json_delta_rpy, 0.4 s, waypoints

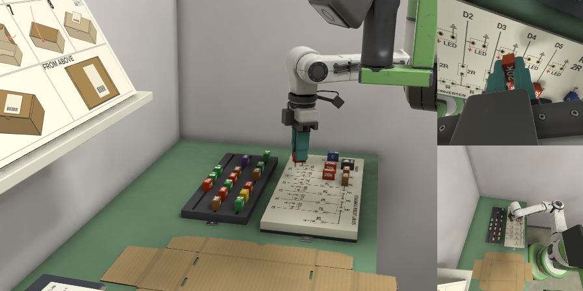R 608 -320 70, 1 -1 -100, 49 -87 1, 15. Base. Camera 439 1061 530, 25 -92 -30, -96 -26 0

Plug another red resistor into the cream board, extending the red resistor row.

{"arm": {"position": {"x": -70.0, "y": 22.2, "z": -24.4}, "rotation": {"roll": 0.2, "pitch": 0.6, "yaw": -28.0}, "grip": 0.00}, "base": {"forward": 0.4, "left": 0.2, "turn_left": 0.0}}
